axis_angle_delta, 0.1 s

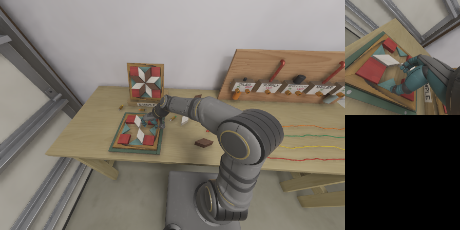R 372 302 936, 0 0 -100, 22 98 0, 51, tips 13 8 105, 18 71 106, 4 71 105. Base. Camera 16 163 1459, 65 3 -76, 5 -100 0

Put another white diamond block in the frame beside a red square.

position: 3.6 -6.1 0.4; rotation: 0.00 0.00 -1.00 12.0; gripper: 5.1; thumb: 0.0 0.0 0.0; index: 0.0 0.0 0.0; middle: 0.0 0.0 0.0
base: 0.0 0.0 0.0
